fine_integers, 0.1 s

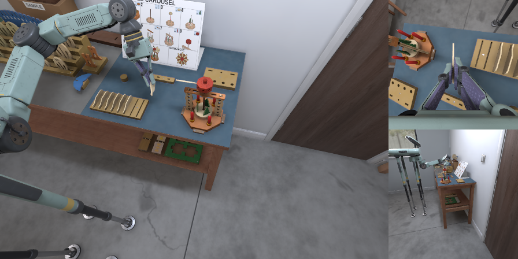R 589 -330 977, -35 -35 -87, -25 93 -27, 2. Base. Camera 89 -627 1541, 50 12 -86, 24 -97 0
58948,-33004,97689,2625,-26891,4526,249,0,0,0

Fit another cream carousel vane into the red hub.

60430,-35563,99618,3874,-26876,6626,1,-1,0,0
